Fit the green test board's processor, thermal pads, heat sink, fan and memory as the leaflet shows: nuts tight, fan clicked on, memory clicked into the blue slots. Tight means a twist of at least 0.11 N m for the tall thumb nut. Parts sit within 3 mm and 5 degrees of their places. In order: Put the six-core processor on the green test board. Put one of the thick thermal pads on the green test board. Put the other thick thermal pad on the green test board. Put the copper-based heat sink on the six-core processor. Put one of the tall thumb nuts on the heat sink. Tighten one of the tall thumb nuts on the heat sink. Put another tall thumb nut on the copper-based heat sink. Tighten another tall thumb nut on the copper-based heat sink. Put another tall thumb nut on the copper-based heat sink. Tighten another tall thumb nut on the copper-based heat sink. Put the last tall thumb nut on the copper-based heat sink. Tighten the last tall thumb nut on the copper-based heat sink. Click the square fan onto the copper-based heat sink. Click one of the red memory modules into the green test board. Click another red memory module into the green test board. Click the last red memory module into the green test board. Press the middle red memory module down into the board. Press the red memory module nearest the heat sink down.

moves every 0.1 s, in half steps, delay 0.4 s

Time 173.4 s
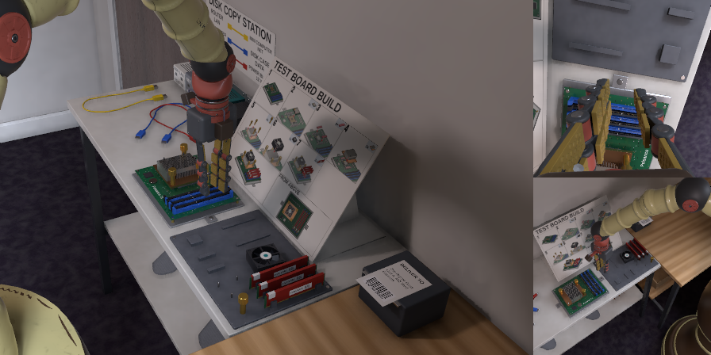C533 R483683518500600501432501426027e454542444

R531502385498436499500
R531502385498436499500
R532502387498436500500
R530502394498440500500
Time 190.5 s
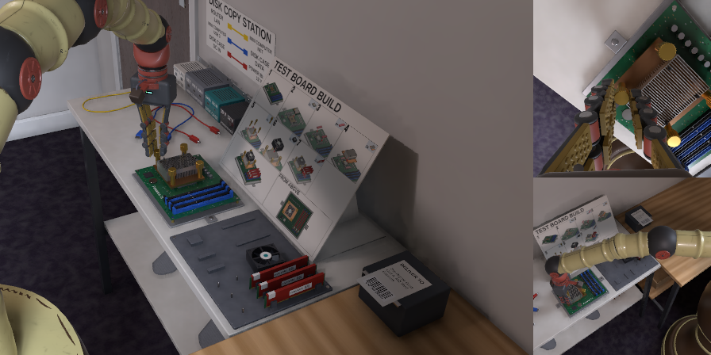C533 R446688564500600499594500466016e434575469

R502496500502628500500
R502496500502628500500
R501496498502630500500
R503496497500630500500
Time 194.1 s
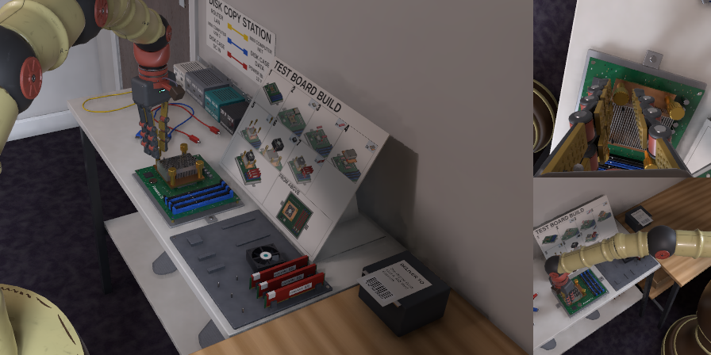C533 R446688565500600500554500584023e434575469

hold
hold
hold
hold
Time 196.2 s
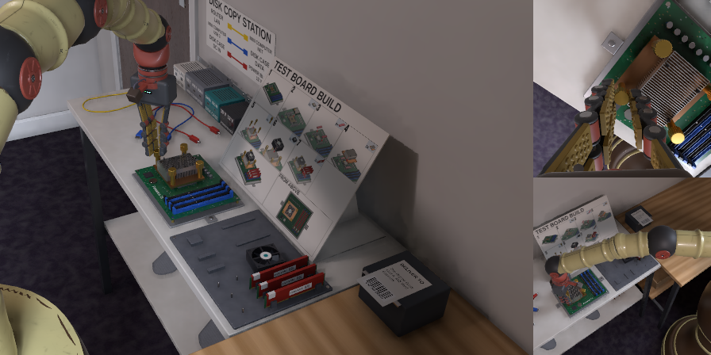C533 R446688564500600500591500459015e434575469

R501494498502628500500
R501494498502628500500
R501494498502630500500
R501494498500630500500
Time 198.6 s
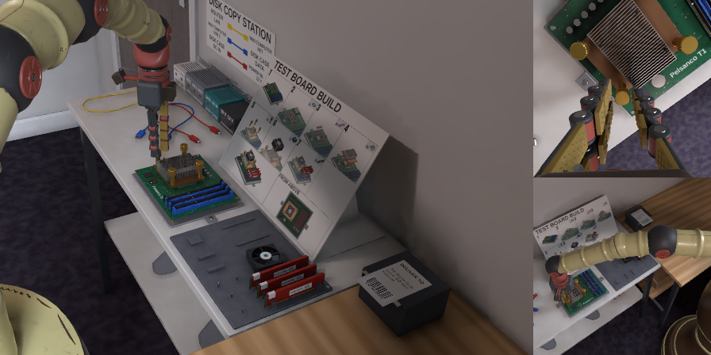C533 R446688565500600500499500400022e434574468

R499496496500370500500
R499494496500370500500
R499494496500370500500
R499496496502370500500
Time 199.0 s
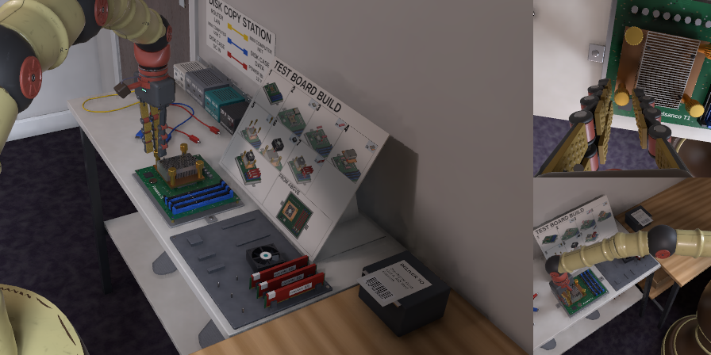C533 R446688565500600500578500437022e434574468

R499496496502370500500
R499496496500370500500
R500494498500370500500
R499496496500370500500
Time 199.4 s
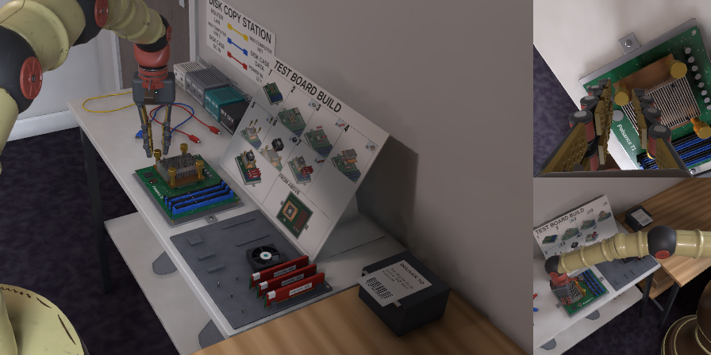C533 R446688565500600499598500521022e434575469

R499496496502372500500
R499494496502372500477
R499494496500370500500
R499496496500378500500
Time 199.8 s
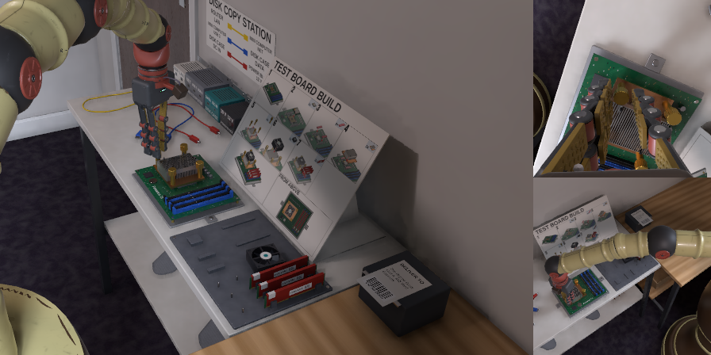C533 R446688565500600500544500590022e434575469

R499498496500420500500
R501496496502466500500
hold
R499494496500500500500
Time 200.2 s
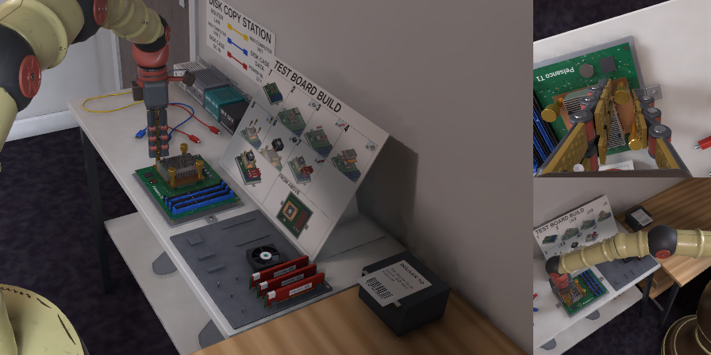C533 R446688565501600500458500591022e434574468

hold
hold
hold
hold
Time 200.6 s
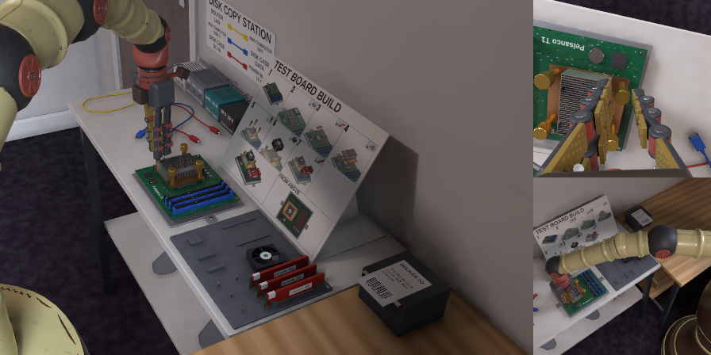C533 R446688565501600501428500570022e434574468

hold
R499498496
hold
hold
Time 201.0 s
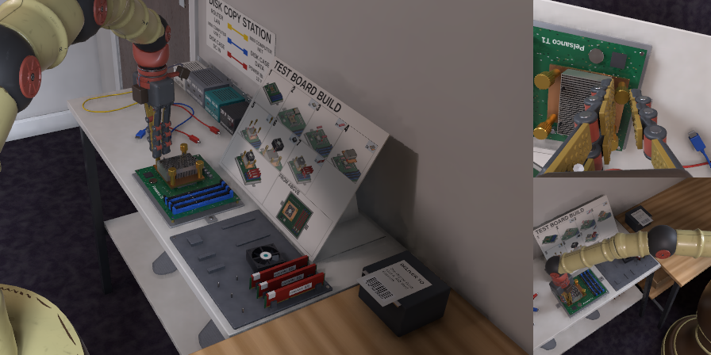C533 R446688565501600500429500570016e434574468

R499498496500550500500
R499498496500600500500
R497500497500628500500
R497500497500630500500
R497500497500630500500
R497500497500632500500
R498500499500632500500
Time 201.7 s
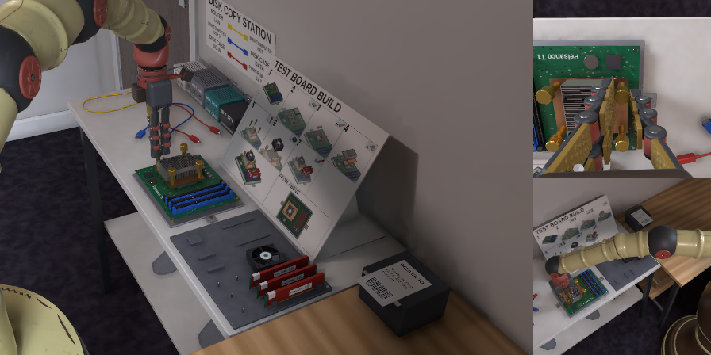C533 R446688565501600500454500589016e434574469

R498500499500632500500
R498500499500630500500
R498500499502630500500
R498500499502632500500
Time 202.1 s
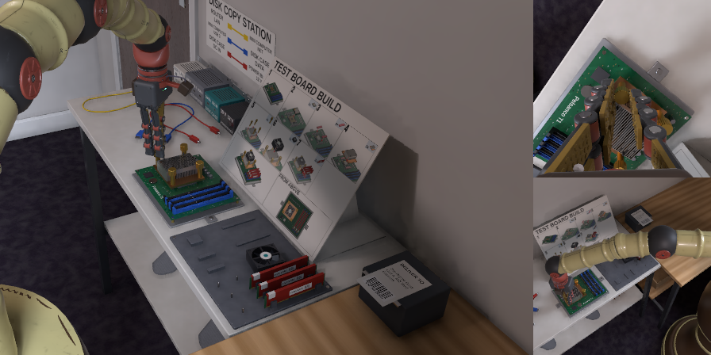C533 R446688564501600500540500592016e434575469

R498500500502632501500
R498500500502632501500
R500500500502630500500
R500500500502630500500
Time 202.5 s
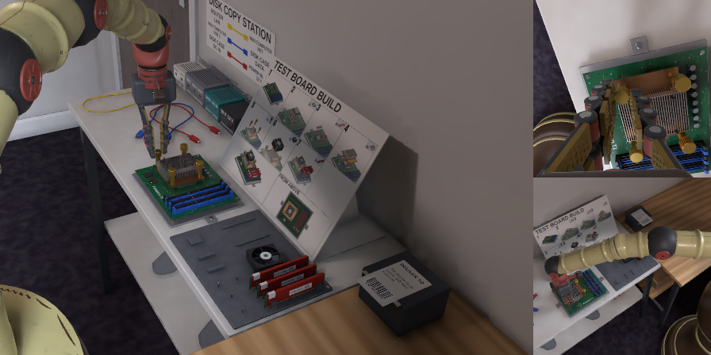C533 R446688564501600499597500526016e434576469

R500500500502632500500
R500500500502632500500
R500500500502632500500
R501500498502630500500
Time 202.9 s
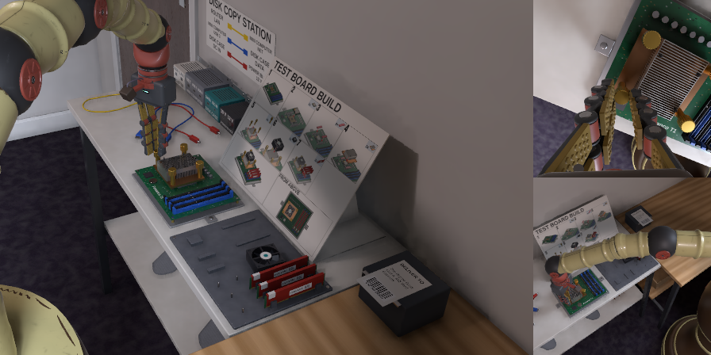C533 R446688564500600499580500441016e434575469

R501500498502630500500
R501500498500632500500
R501500498500632500500
R501500498500632498500
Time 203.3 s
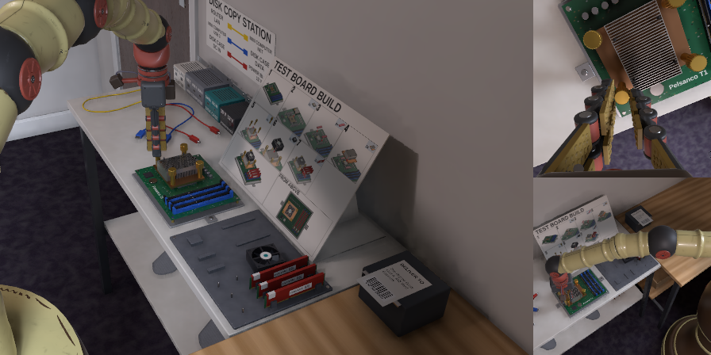C533 R445688565499600500504500400016e434575469

R501500496500622498510
R501500496500582500507
hold
hold
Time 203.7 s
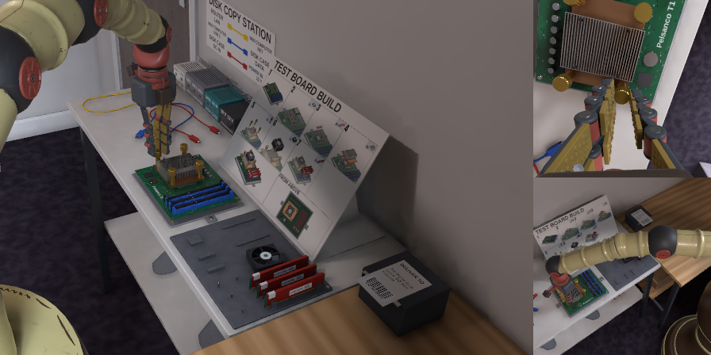C533 R446688565499600501424500435016e434575469

hold
hold
hold
hold
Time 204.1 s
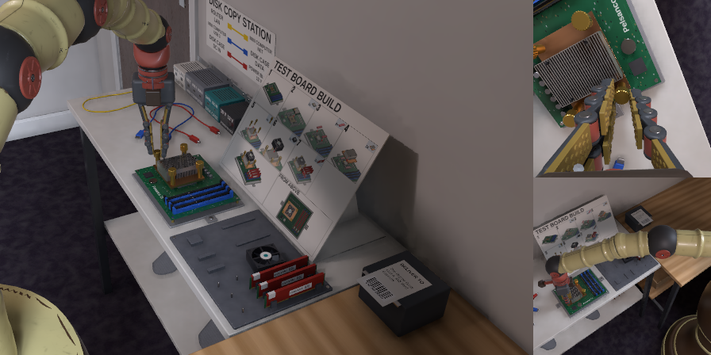C533 R446688565500600501401500487017e434575469

R499494496501452498500
R499492496502402500500
R499492496500374500500
R499496496500372500500
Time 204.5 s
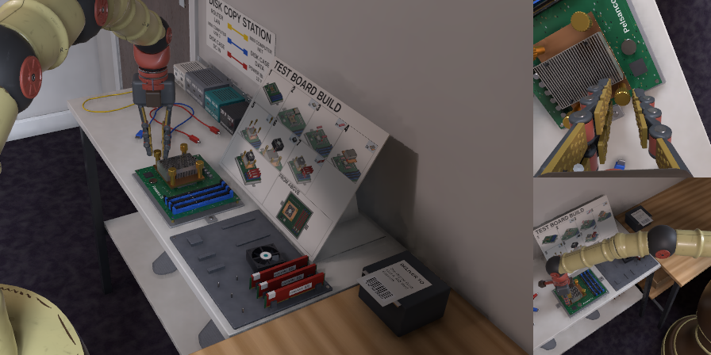C533 R446689565500600501401500487023e434574468

R499498496500370500500
R499496496500370500500
R499494496500372500500
R499494496500372500500
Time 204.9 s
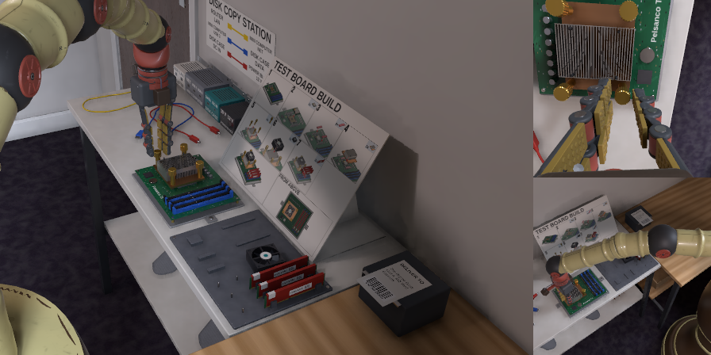C533 R446688565500600501428501430023e434574468

R499496496500370500500
R501496498500370500500
R499496496500372500500
R499494496502372500500
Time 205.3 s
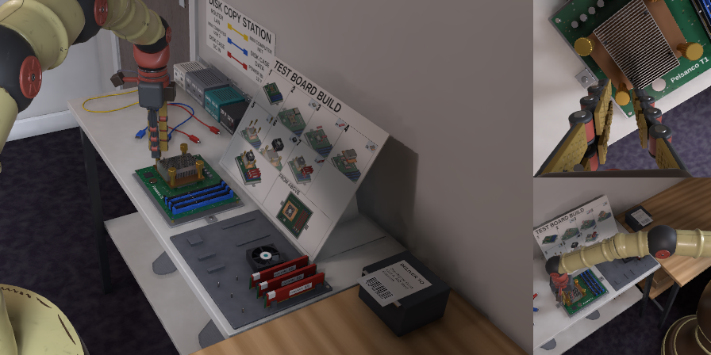C533 R446688565500600500509500400023e434574468

R499494496502372500500
R501494496500370500500
R499496496500370500500
R499498496500372500500
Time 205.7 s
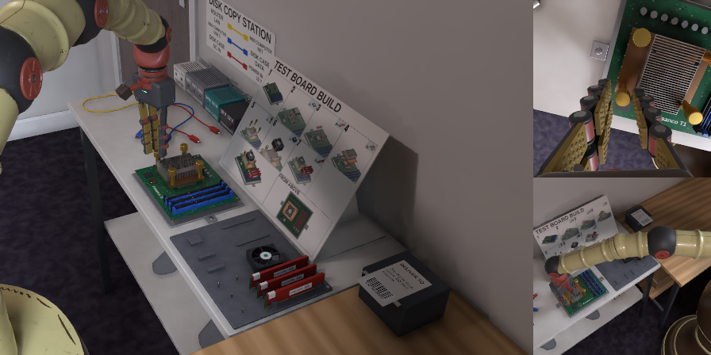C533 R446688565500600500583500444023e434575469

R500496498500372500500
R499494496500372500500
R499494496500370500500
R499496496500370500500
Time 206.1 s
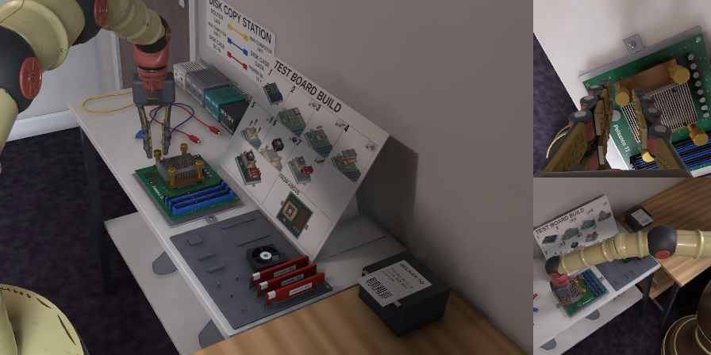C533 R446688565500600500595500530023e434575469

R499496496502372500500
R499496496502372500500
R501494496500372500500
R499494496500370500477
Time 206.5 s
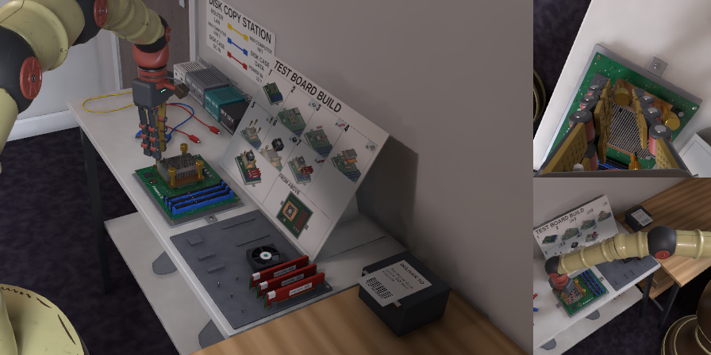C533 R446688565500600500536500593023e434575469

R499496496500372500500
R499496496502380500500
R499496496500420500500
R499496496500466500500
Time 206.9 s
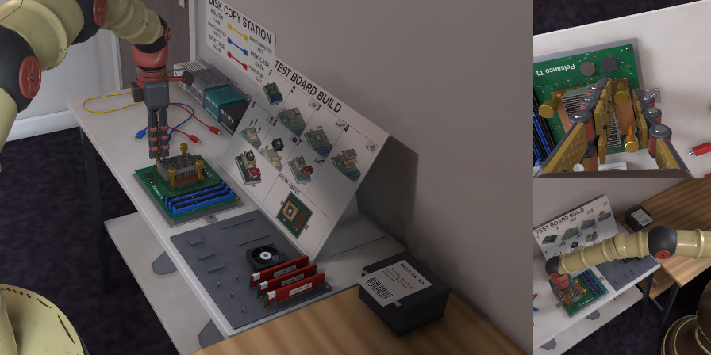C533 R446688565501600500451500587023e434574469

hold
hold
hold
hold
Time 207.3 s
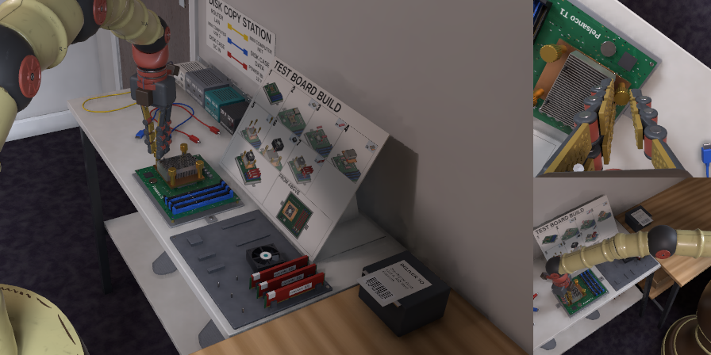C533 R446688565501600500407500536016e434574468

R499494496500546500500
R499494496500592500500
R499494496500618500500
R499492496500618500500
R499492496502620500500
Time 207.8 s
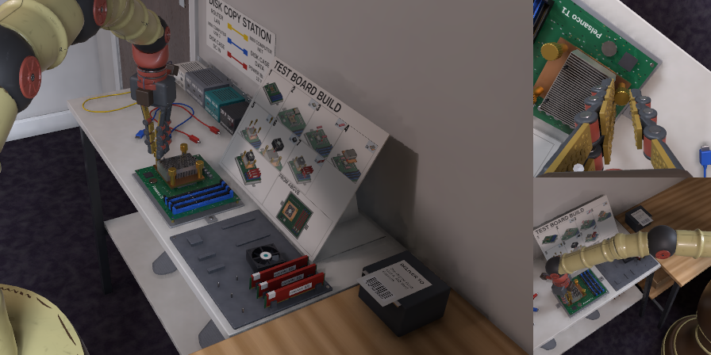C533 R446689565501600500407501536015e434574468

R499492496502620500500
R499492496500620500500
R499492496500620502500
R499492496500620502500
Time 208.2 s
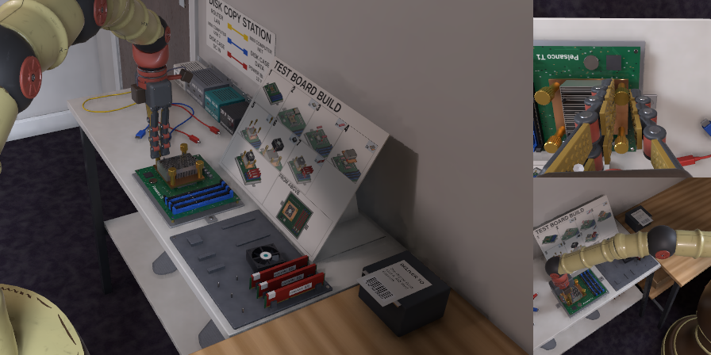C533 R446689565501600500452500588015e434575469

R499492496500620500500
R499492496500620500500
R498492499500620500500
R498492499500620500500
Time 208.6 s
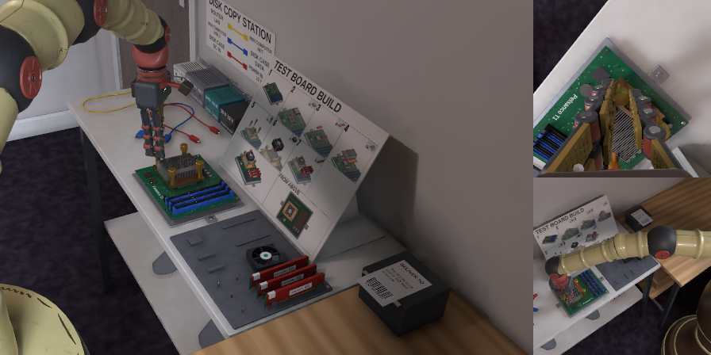C533 R446689565501600500533500595015e434574469

R498492499502620500500
R498492499502620500500
R500492498502620500500
R500492498502620500500
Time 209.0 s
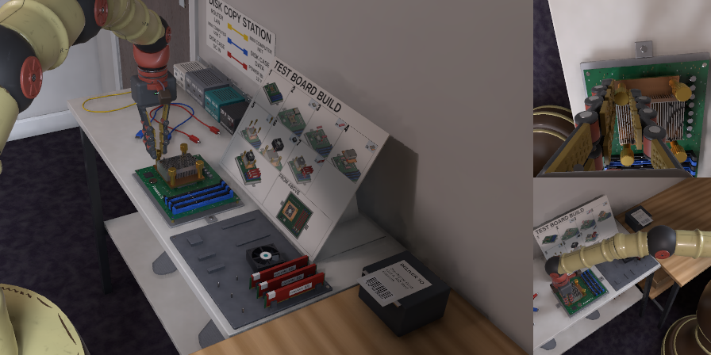C533 R446689565500600499592500540015e434575469

R500492498502620500500
R498492499502620500500
R500492498502620500500
R500492498502620500500
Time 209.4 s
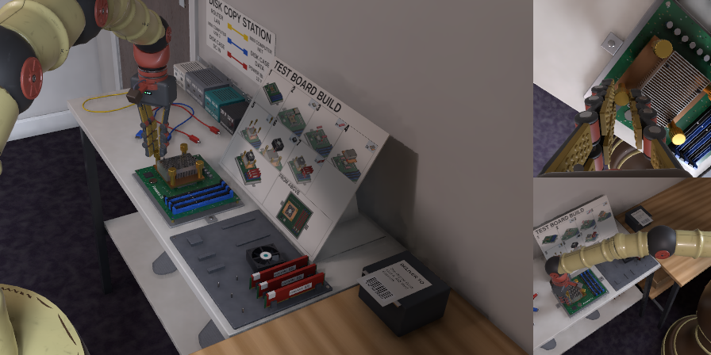C533 R446689564500600500591500459015e434575469

R500492498502618500500
R500492498502608500500
R500492498502596500500
R500492498502582500500
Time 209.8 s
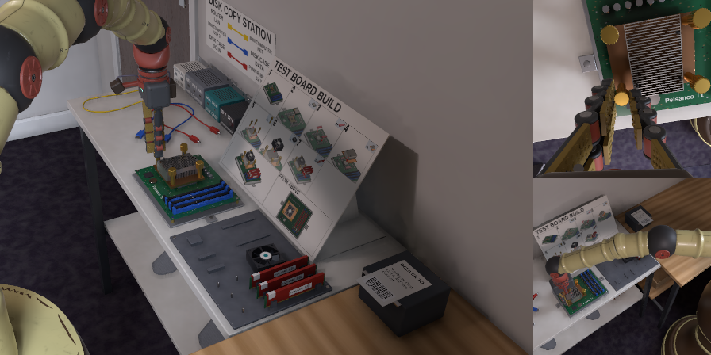C533 R446689564500600500531500405015e434574468

R500492498502570500500
R500492498500558500500
R500492498500550500500
R500492498502546500500
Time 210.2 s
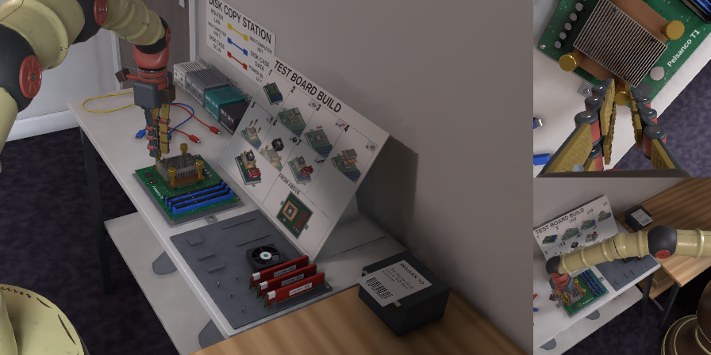C533 R446689564500600500458500409015e434574468

R500492498502546500500
R500492498502544500500
R500492498500542500500
R500492498500534500500
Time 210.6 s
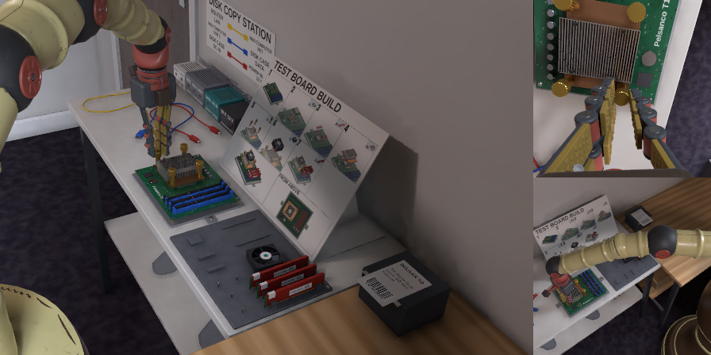C533 R446689564500600500424500435015e434574468

R500492498502524500500
R500492498502518500500
R501492498502516500500
R501492498500516500500
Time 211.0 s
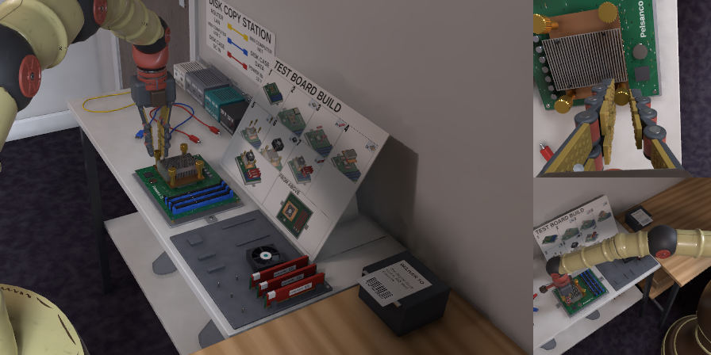C533 R446689565500600501408501460015e434574468

R501492498502514500500
hold
R500492498502504500500
hold
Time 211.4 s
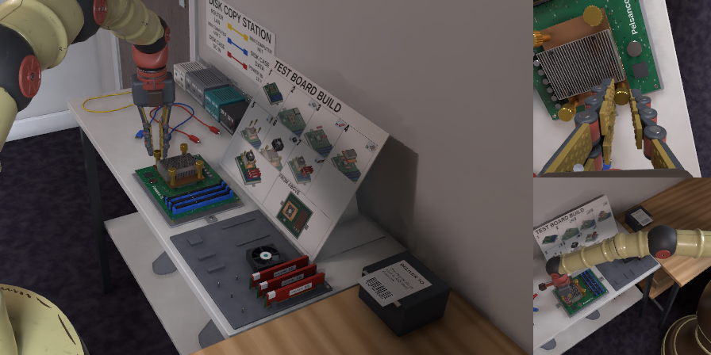C533 R446689565500600501404501473016e434574468

hold
hold
hold
hold
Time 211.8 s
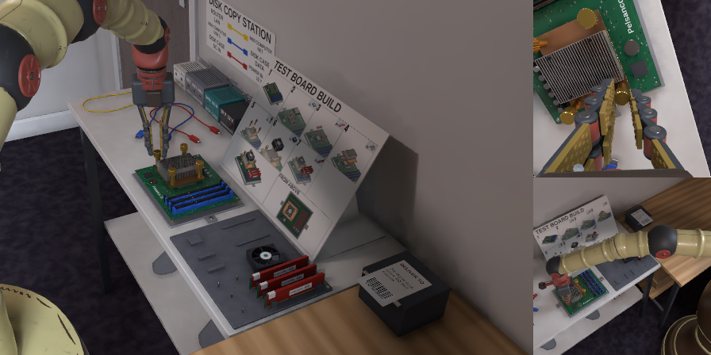C533 R446689565501600501402501479016e434574468

hold
hold
R501492498500500500510
R501492498500500500507
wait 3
R499500494
R499498494500494500500
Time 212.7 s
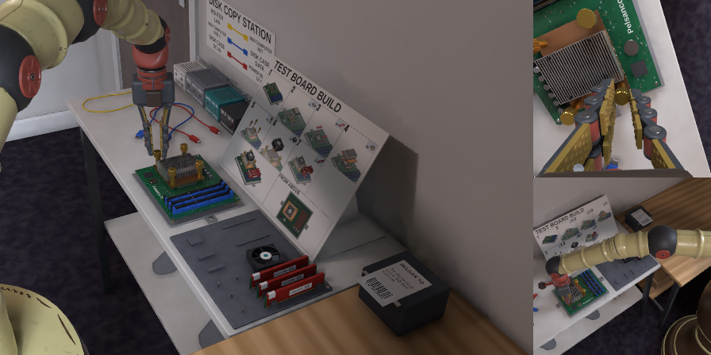C533 R446689565501600500402501480016e434574468

R499496494500456500500
R499494494500408500477
R499496494500378500500
R499496494500378500500
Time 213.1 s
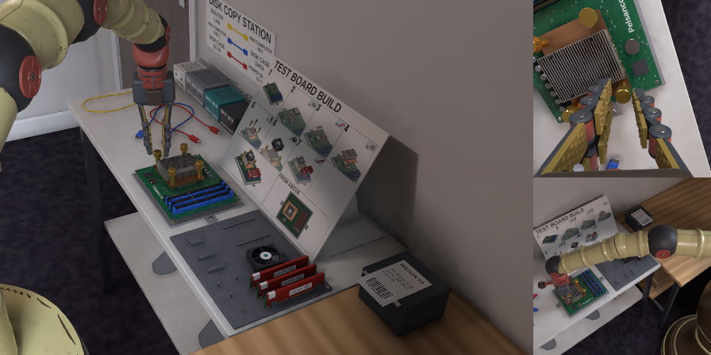C533 R446688565501600501402501480023e434574468

R501496496500416500500
R500496498500462500500
hold
hold
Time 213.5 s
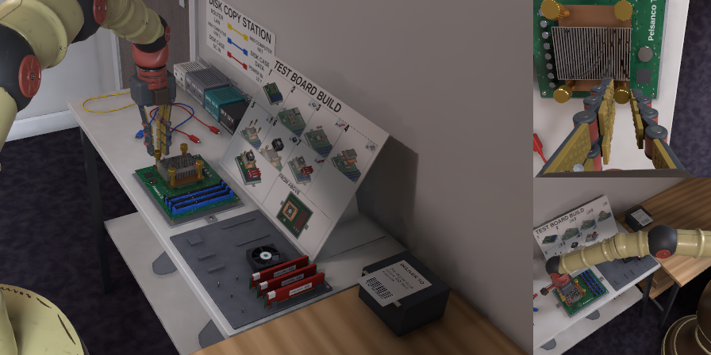C533 R446688565500600501425501434017e434574468

R500496498502516500500
R500496498502534500500
R500496498500544500500
R500496498500544502500
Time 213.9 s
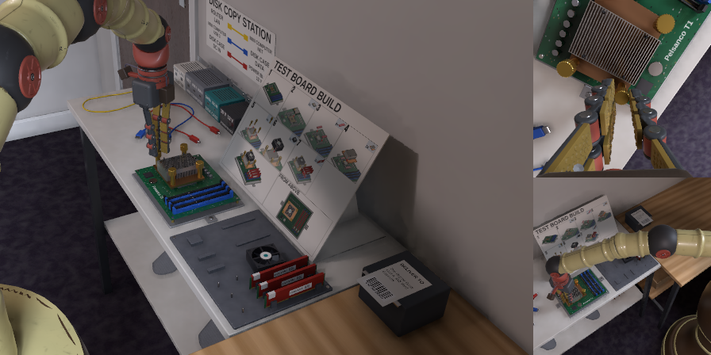C533 R446688564500600500454500411015e434574468

R500496498502534501500
R500496498502524500500
R499496496500518500500
R499496496500518500500
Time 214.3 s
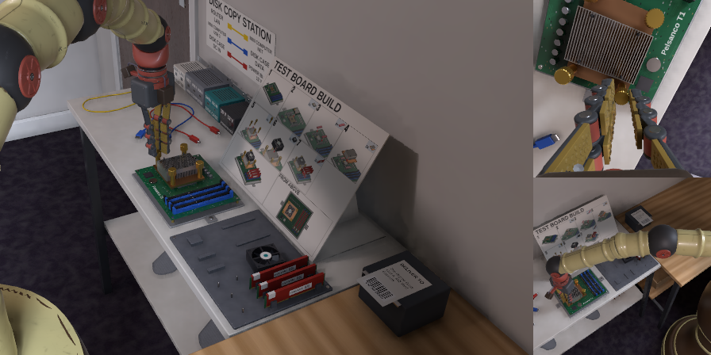C533 R446688564500600500440501420016e434574468

R499496496502516500500
R499496496502516500500
R499496496500516500500
R499496496500516500500
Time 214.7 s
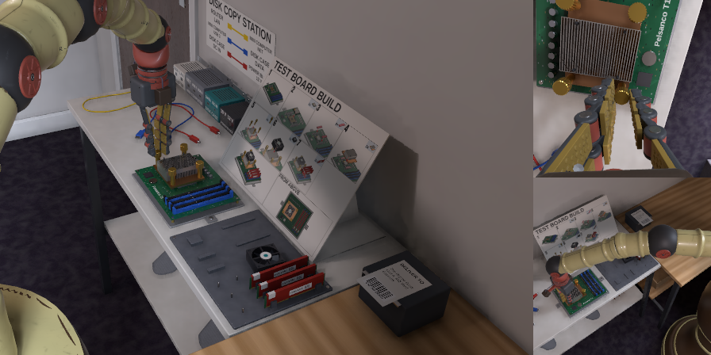C533 R446688565500600501427500432016e434574468

R500496498500516500500
R500496498500514500500
R500496498500514500500
R500496498502514500500
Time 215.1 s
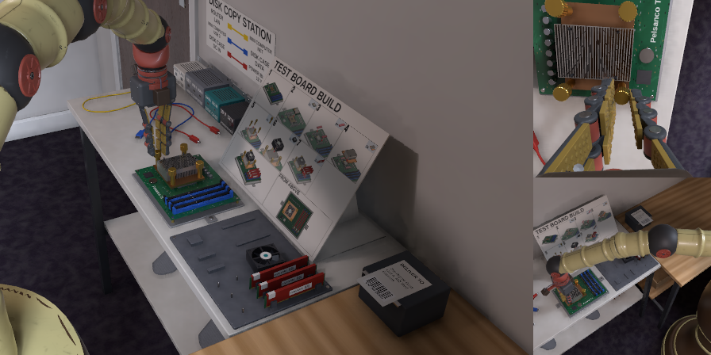C533 R446688564500600501420501440016e434573468

R500496498502510500500
hold
hold
R500496498500518500500
